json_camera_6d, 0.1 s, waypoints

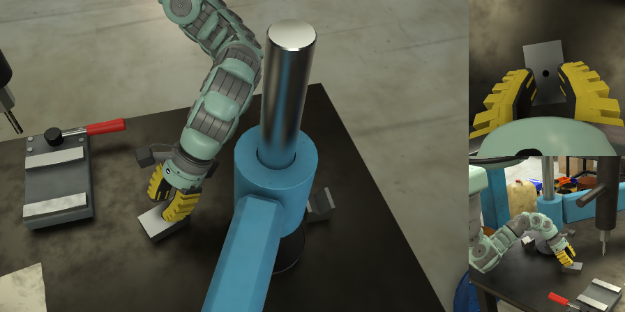R -120 83 747, -47 75 47, -56 -66 49, 26. Camera 703, 0 -60 -80
{"arm": {"position": [-0.120, 0.083, 0.747], "rotation": [-0.683, 0.036, -0.730, -0.563, -0.663, 0.494], "gripper": 0.026}}

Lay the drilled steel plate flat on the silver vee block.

{"arm": {"position": [-0.123, 0.088, 0.747], "rotation": [-0.682, 0.040, -0.730, -0.569, -0.656, 0.496], "gripper": 0.068}}
